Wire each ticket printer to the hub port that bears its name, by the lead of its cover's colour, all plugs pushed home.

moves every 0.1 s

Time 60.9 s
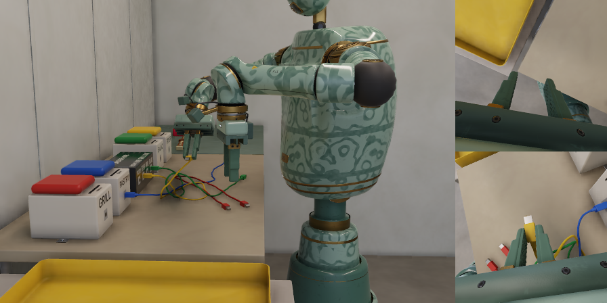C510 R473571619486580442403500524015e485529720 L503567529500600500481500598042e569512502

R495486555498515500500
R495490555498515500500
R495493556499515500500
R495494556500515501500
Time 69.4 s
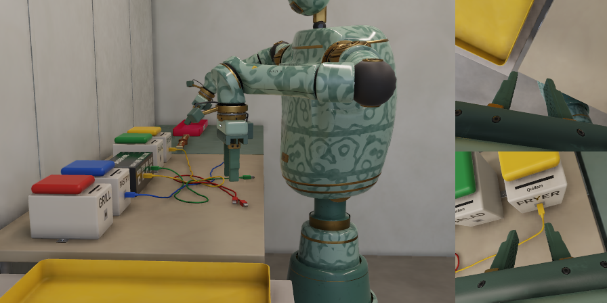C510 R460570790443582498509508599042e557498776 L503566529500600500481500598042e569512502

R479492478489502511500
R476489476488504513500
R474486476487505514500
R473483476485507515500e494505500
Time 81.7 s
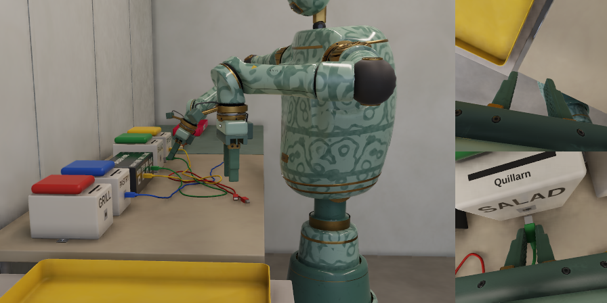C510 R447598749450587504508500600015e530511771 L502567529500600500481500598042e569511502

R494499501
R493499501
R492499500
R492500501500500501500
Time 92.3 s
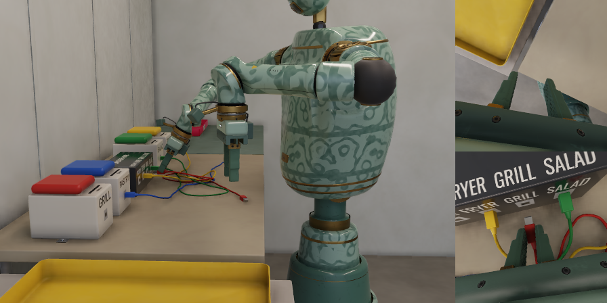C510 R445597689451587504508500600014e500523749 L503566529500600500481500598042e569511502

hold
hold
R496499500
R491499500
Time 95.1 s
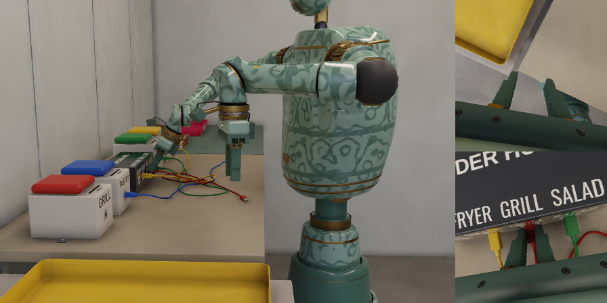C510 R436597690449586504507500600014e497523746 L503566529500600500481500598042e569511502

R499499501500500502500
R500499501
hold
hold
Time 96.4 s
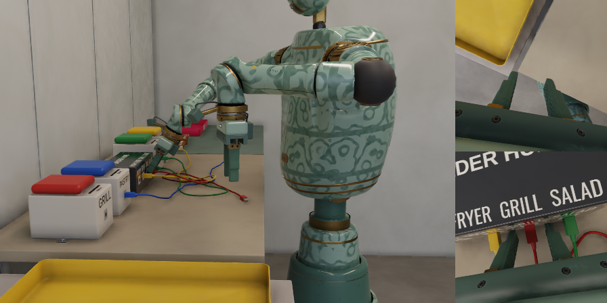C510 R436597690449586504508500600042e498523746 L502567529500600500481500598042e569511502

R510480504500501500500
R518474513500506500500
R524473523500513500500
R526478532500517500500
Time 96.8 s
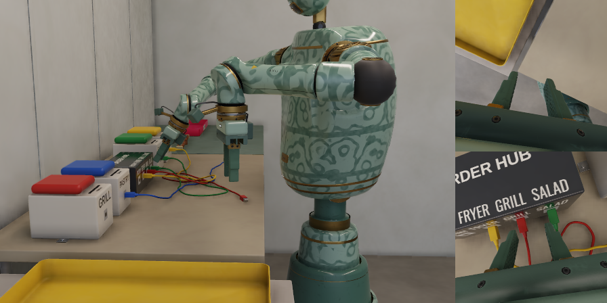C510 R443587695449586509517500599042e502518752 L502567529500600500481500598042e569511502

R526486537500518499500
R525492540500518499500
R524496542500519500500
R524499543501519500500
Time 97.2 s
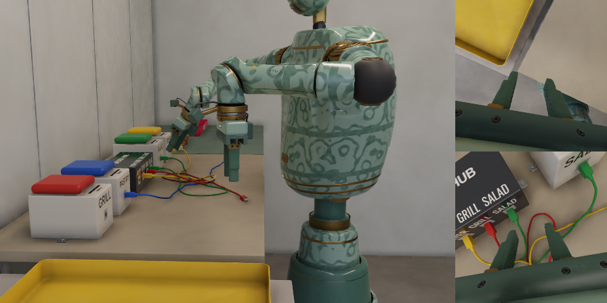C510 R454582711453586521543501590042e512515761 L502567529500600500481500598042e569511502

R524500543501519499500
R524501543500519499500
R524501544500519499500
R524501543500519499500
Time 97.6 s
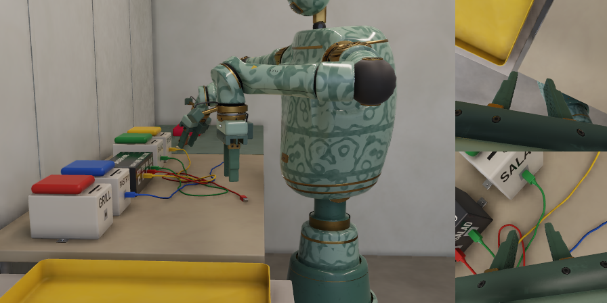C510 R463582728460586532563501577042e524512769 L502567529500600500481500598042e569511502

R523501542500519500500
R523502541500518500500
R524502542500518499500
R524502542501519499500
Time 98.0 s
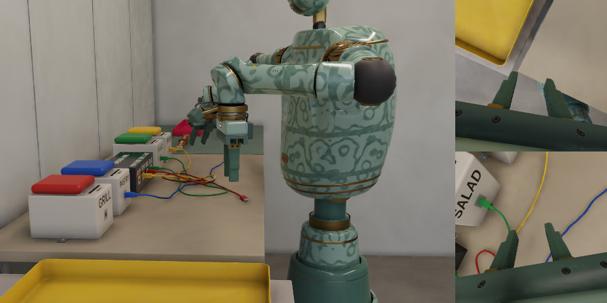C510 R475583748472586542584501554042e537508773 L503567529500600500481500598042e569511502

R524503541501519499500
R524504541500518500500
R524504541500518500500e525495505
R524504541500518500500
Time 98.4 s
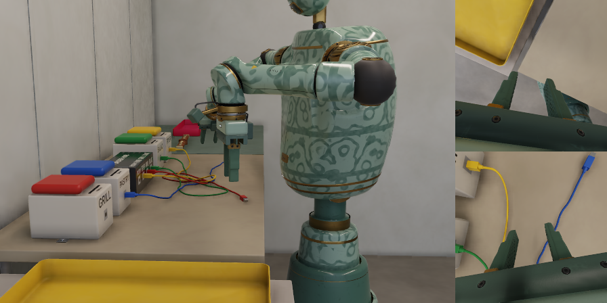C510 R485585766485586548596500529042e547505775 L503567529500600500481500598042e569512502

R523505540500518500500
R524507540500519499500
R524508539500519499500
R524509539500518500500
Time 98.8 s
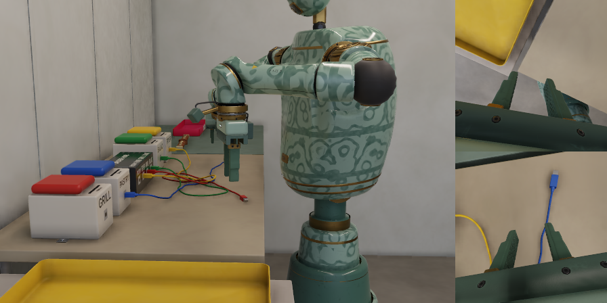C510 R496588783500587550600500501042e555503776 L503566529500600500481500598042e569512502

R523510539500518500500e509501500
R523511539500518500500
R522512536500518500500
R518510529500514500500
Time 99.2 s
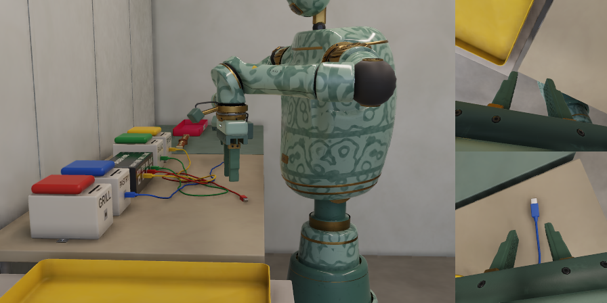C510 R506593800513587548597500474042e558503776 L503566529500600500481500598042e569512502

R512507519500509500500
R506503510500505500500
hold
hold
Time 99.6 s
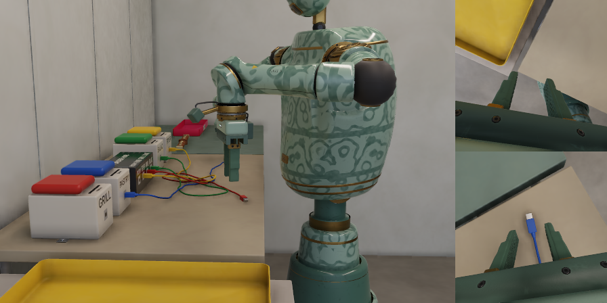C510 R509595805518587547594499466042e557503776 L503566529500600500481500598042e569512502

hold
hold
R501508504500499500488
R502517508
R502523509501499500500
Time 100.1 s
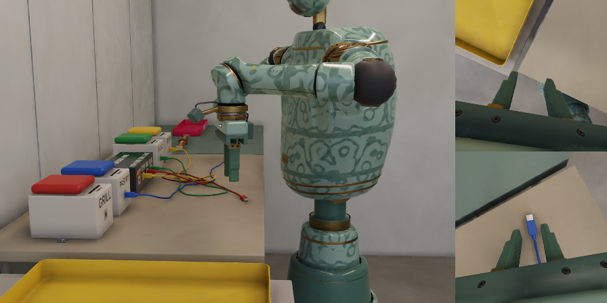C510 R510598806517587547594499467030e555504776 L503566529500600500481500598042e569512502

R502525507501499500500
R501520504
R501512502
R501505501
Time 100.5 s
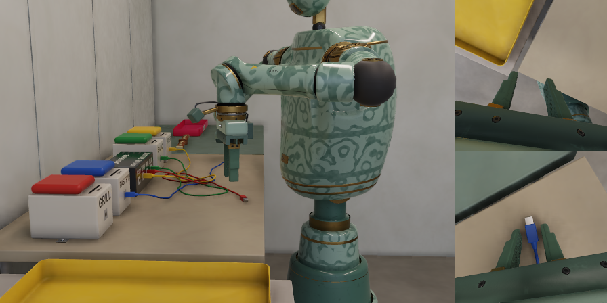C510 R510607809517586548595499467030e550506776 L502566529500600500481500598042e569512502

hold
hold
R500499499500500500470
hold
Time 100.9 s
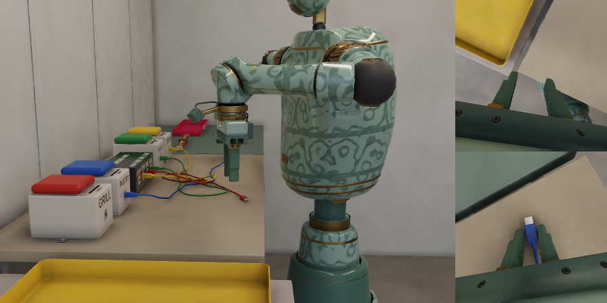C510 R510607809517586548595500468015e549506776 L503566529500600500481500598042e569512502

hold
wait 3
R500498500
R499489496
R496477490500498500500
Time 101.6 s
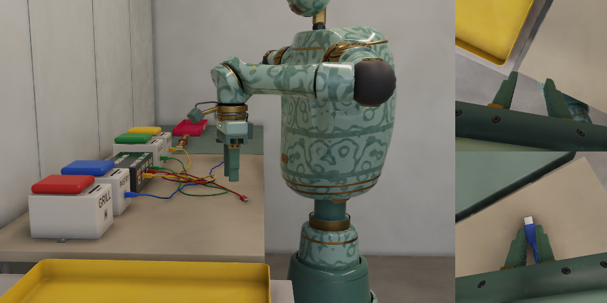C510 R510605808517586548595500468015e551505776 L502566529500600500481500598042e569512502

R492465482500492500500e524491501
R489458475500485500500e531491501
R486458468500481500500
R485463463500480500500
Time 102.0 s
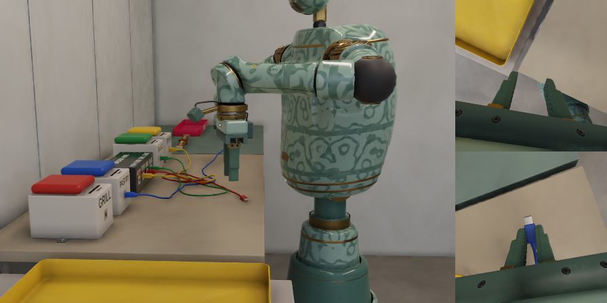C510 R506591800509586550598500482015e561501776 L502566529500600500481500598042e569511502

R483469457500480500500
R481474453500480500500
R481480451500480499500e493502500
R481485449500480499500e487505501
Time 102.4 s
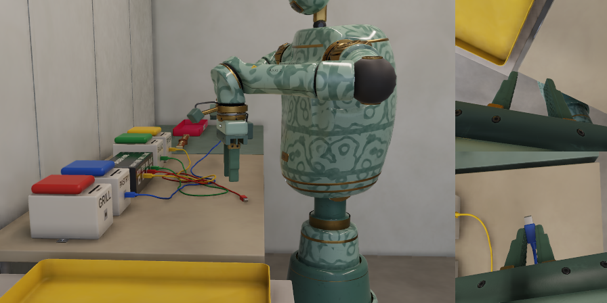C510 R498578781494586550599500512015e562500776 L502567529500600500481500598042e569511502

R481489447500480500500e479506500
R480493446499480500500e473505500
R481497446499480500500e469509499
R481499446500481500500
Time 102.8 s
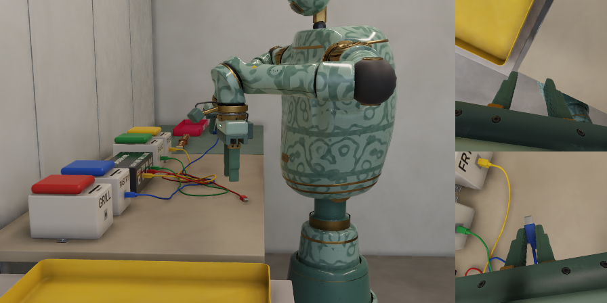C510 R489574758480586546591500540015e552503776 L503566529500600500481500598042e569511502

R481501445500481500500
R482503446499480500500
R482504446499480500500
R482503446499480500500
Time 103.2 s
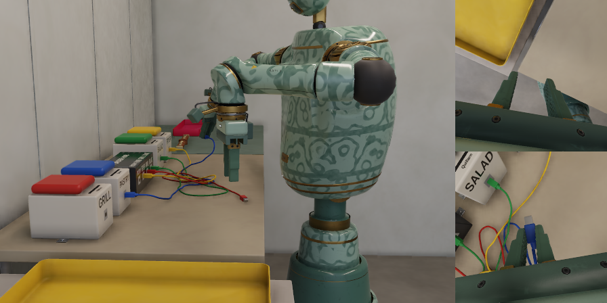C510 R480575732466586537573500568015e533509772 L503566529500600500481500598042e569511502

R481503445500480500500
R481504445500481500500
R482506446499481500500e459511474
R482507446499480501500
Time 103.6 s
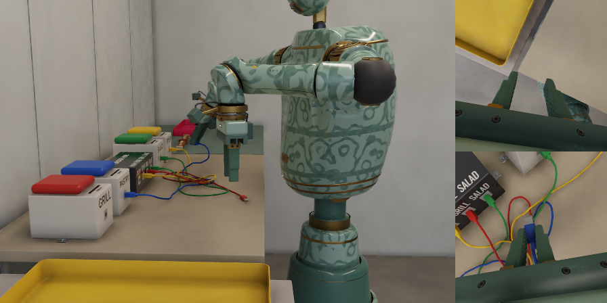C510 R471577708457587526551499586015e514515762 L502567529500600500481500598042e569511502

R481507446499480501500
R480509446499480500500
R479512448499481500500
R479514448499481500500
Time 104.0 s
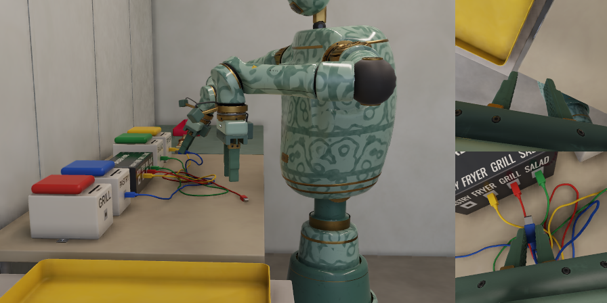C510 R463580688452587514527500596015e500521749 L503566529500600500481500598042e569511502

R478518450499485501500
R476521454499491501500
R473525459499496500500
R470526466
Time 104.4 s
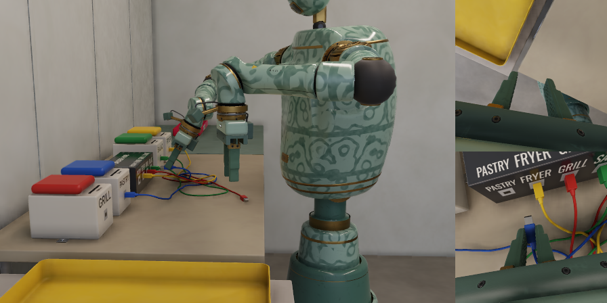C510 R451590665450587504508500600015e490528732 L503566529500600500481500598042e569511502

R472522479
R477516492
R487508500
R495502502500500501500
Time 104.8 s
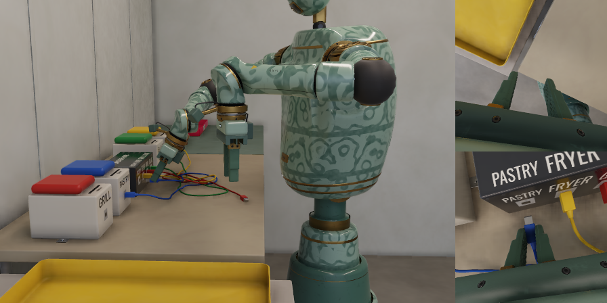C510 R442598658450587504508500600015e488532724 L502566529500600500481500598042e569511502

hold
hold
hold
hold
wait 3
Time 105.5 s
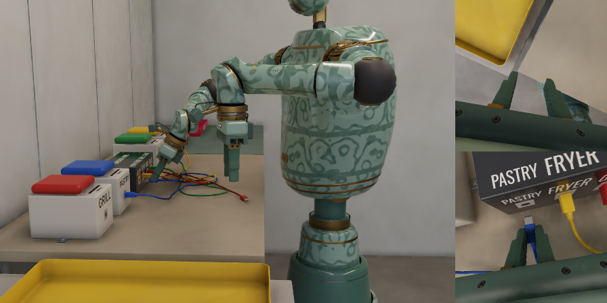C510 R442598659450586504508500600015e488532724 L503567529500600500481500598042e569511502

R497500501
R493500502
R492499501
R493499500
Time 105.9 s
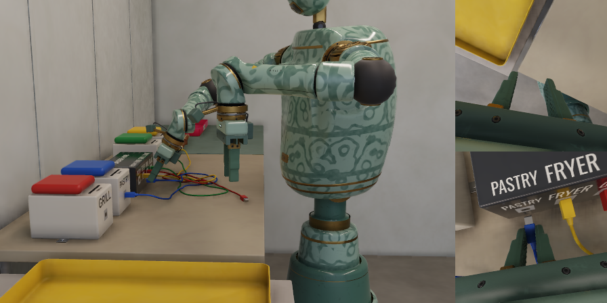C510 R439598659450586504508500600015e488532724 L502567529500600500481500598042e569511502

R494499500
R494499501
R493500501
R493500501
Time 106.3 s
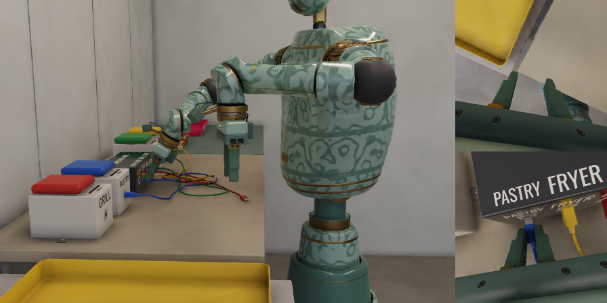C510 R436598659450587504508500600015e488532723 L503566529500600500481500598042e569511502

R493499501500500501500
R492499502
R490499502
R490499502500501502500
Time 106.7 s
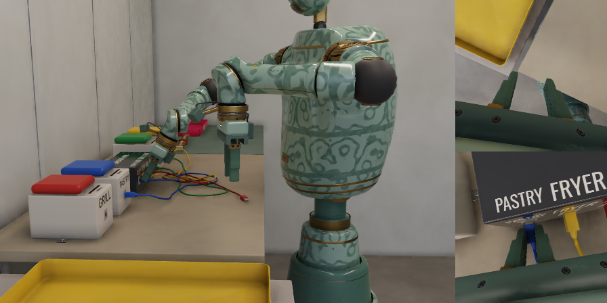C510 R435598659451587504507500600015e487532723 L503566529500600500481500598042e569511502

R488499502
R486499502
R485500502
hold
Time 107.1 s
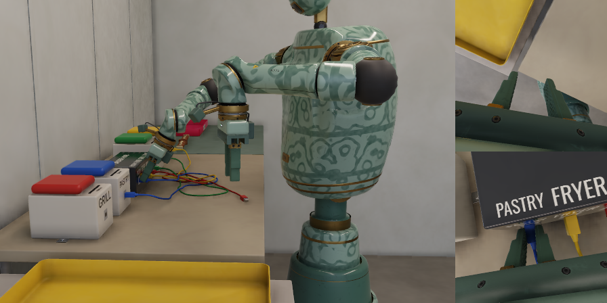C510 R434598660451587504508500600015e487532722 L503566529500600500481500598042e569511502

R494499502
R499499502500500501500
R501499501
hold
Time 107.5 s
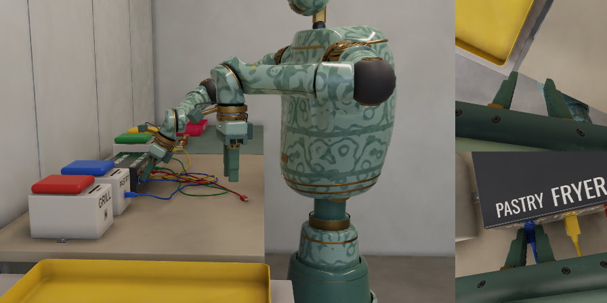C510 R433598660451587503507500600015e487531723 L502567529500600500481500598042e569511502

hold
hold
R500499501500501501527 L501502510499504499500
L503504521498508497500
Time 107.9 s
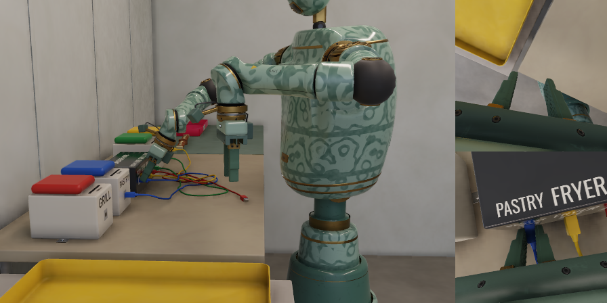C510 R433598660450586503508501600020e487532723 L503567531501600500484500599042e568512502

L504507534497512496500
R501498500 L504509543497515495500
R505490500e498492503 L505510547497517494500
R510479502 L505510547497518494500
